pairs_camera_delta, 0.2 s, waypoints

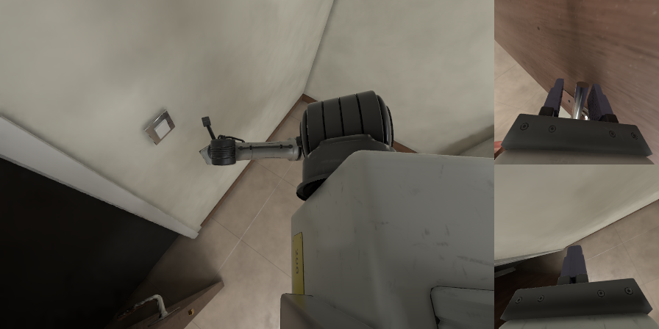R -128 -53 799, -34 -9 93, 81 -54 24, 0. L -273 538 564, -31 -34 89, -28 -86 -43, 42. Base. Camera 1746, 0 -41 -91

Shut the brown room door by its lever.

R: position x=+0 y=+0 z=+0 | L: position x=+0 y=+0 z=+2 rotation rx=-0.1 ry=-0.1 rz=-0.1 | base forward=+0 left=+0 turn_left=+0.0
